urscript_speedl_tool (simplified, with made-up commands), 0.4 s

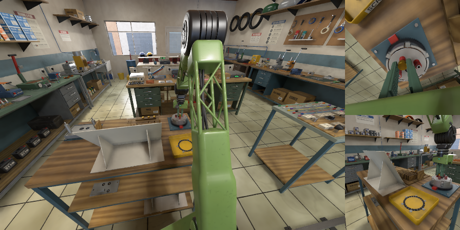R 63 527 814, 0 100 1, -99 0 13, 20. Base. Head -22 32. Camera 623, 0 54 84, 100 0 0

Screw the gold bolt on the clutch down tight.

speedl(in_tool([0.000, 0.000, 0.000, 0.01, 0.02, 1.31]), a=5)
rq_move(255)
set_base([0.000, 0.000, 0.000])
set_head([0.00, 0.00])
